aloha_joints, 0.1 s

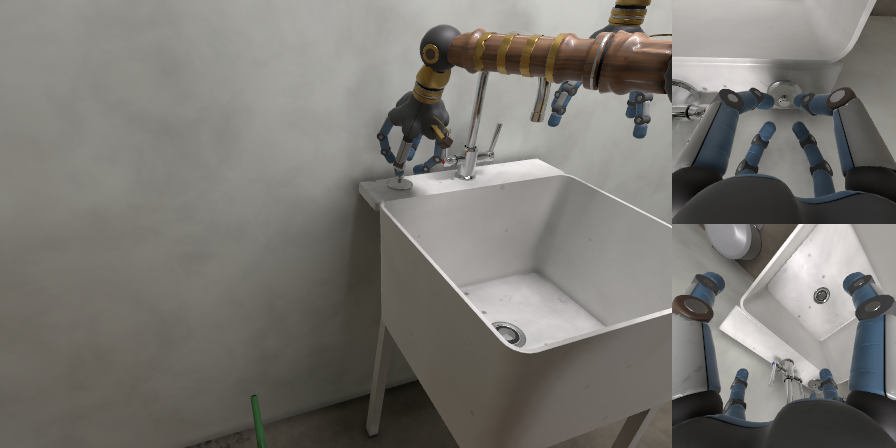R joints 57 90 -82 102 92 -98 -45, 681 -335 503, 0 0 -100, 0 100 0, 195, tips 0 -110 179, 109 0 179, 0 109 179, -109 0 179. L joints -58 83 91 86 -73 -71 -73, 833 39 378, 33 0 -94, -68 69 -24, 46, tips 0 33 179, 33 0 179, 0 -32 179, -33 0 179. Torso joints 296. Camera -3 502 762, 81 -28 -51, -32 -95 1
[-1.018, 1.447, 1.597, 1.499, -1.281, -1.232, -1.279, 0.23, 0.000, 0.033, 0.179, 0.033, 0.000, 0.179, 0.000, -0.032, 0.179, -0.033, 0.000, 0.179, 0.991, 1.570, -1.422, 1.782, 1.597, -1.715, -0.779, 1.00, 0.000, -0.110, 0.179, 0.109, 0.000, 0.179, 0.000, 0.109, 0.179, -0.109, 0.000, 0.179, 0.296]

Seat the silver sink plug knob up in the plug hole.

[-1.019, 1.445, 1.600, 1.495, -1.272, -1.225, -1.300, 0.24, 0.000, 0.033, 0.179, 0.033, 0.000, 0.179, 0.000, -0.033, 0.179, -0.034, 0.000, 0.179, 0.992, 1.568, -1.424, 1.782, 1.596, -1.714, -0.780, 1.00, 0.000, -0.110, 0.179, 0.109, 0.000, 0.179, 0.000, 0.109, 0.179, -0.109, 0.000, 0.179, 0.297]
